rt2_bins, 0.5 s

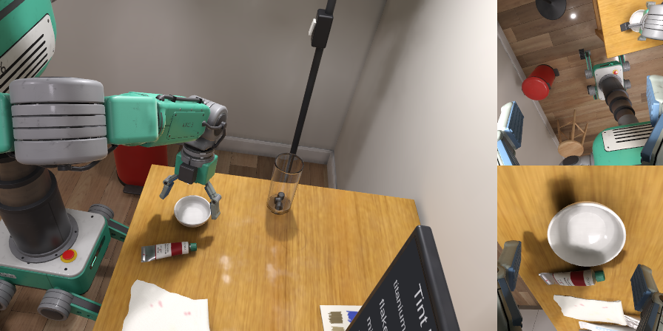R 483 -104 54, -7 -25 -97, 97 -26 0, 107. L 481 162 510, 0 0 -100, 0 -100 0, 116. Base. Camera 609 -656 769, -1 70 -71, 99 13 11

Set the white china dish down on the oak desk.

0 100 89 185 128 128 128 19 128 128 128 128 128 128 0 128 128 128
